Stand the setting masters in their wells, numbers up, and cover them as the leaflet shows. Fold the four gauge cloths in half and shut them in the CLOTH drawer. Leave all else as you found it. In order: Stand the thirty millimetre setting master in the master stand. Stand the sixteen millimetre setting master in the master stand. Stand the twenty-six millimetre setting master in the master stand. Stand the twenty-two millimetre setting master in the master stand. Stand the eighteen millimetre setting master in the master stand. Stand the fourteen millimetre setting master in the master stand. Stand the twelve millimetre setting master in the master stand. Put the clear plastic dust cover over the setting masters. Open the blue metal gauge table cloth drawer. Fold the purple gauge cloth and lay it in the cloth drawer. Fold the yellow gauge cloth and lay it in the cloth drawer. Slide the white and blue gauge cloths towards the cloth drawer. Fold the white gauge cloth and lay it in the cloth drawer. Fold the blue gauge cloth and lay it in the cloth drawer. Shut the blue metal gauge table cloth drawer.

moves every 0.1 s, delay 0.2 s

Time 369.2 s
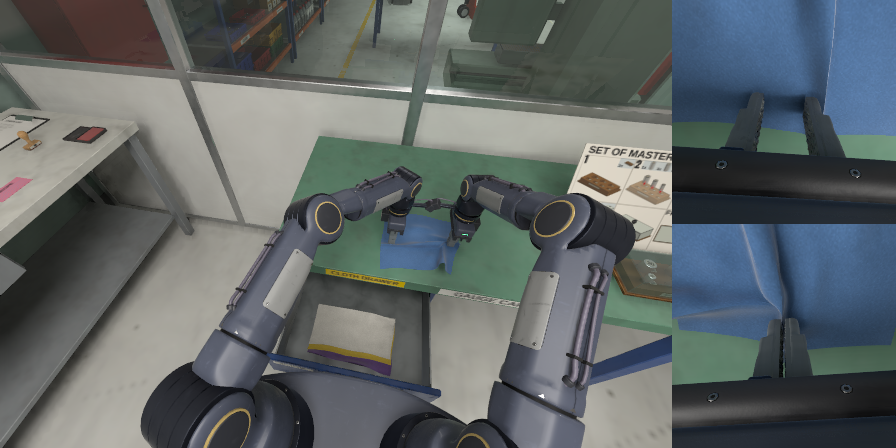C550 R591681380500600500518500598002e589581313 L546683388500600500482500402044e490603337 E510550

hold
L499499499
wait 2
L499500499
L499501499
L499502499
L499502499
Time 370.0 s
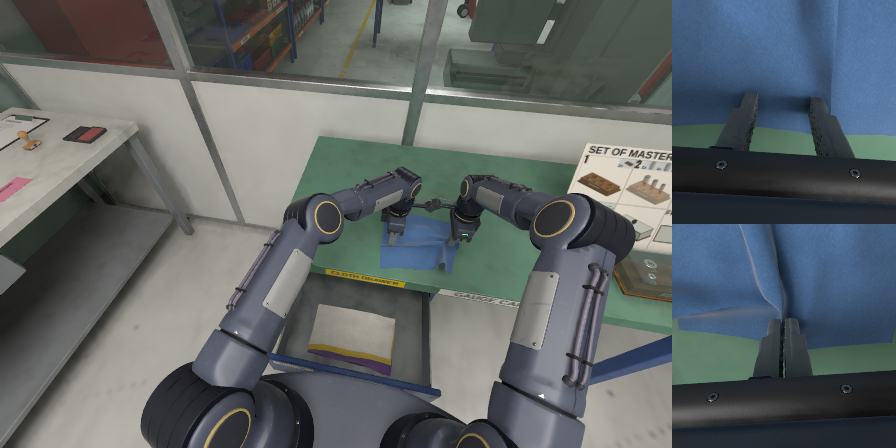C550 R591681380500600500518500598002e589581313 L546684388500600500482500402044e490603337 E510550

L499502499
L499502499
L499503498
hold
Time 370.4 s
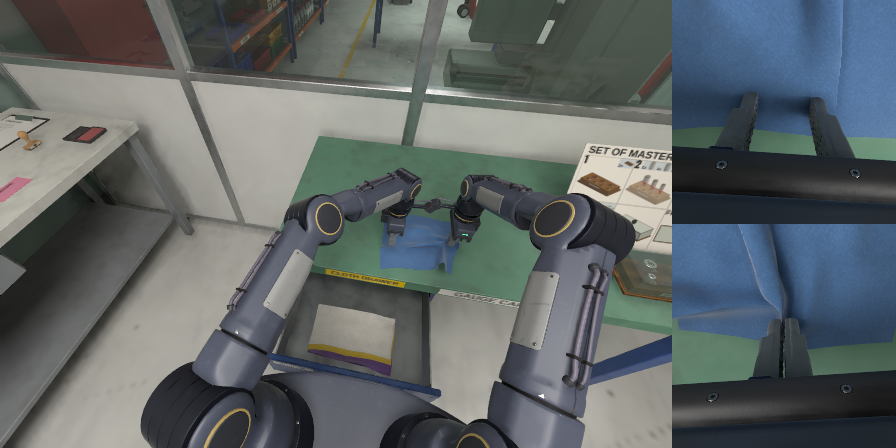C550 R591681380500600500518500598002e589581313 L546684389500600500482500402044e491603337 E510550

hold
L499503499
L499502500
L499502502
L500502504
L500502505
